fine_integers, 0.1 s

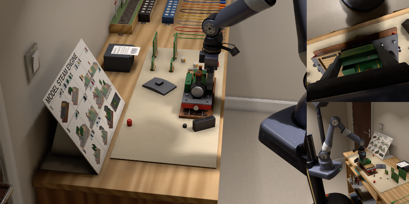R 409 192 950, 0 0 -100, -75 66 0, 85. Base. Camera -872 1251 1904, 71 -45 -54, -53 -85 0
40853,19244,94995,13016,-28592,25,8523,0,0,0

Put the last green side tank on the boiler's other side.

40841,19256,94637,13014,-28587,24,7568,7,-12,-1
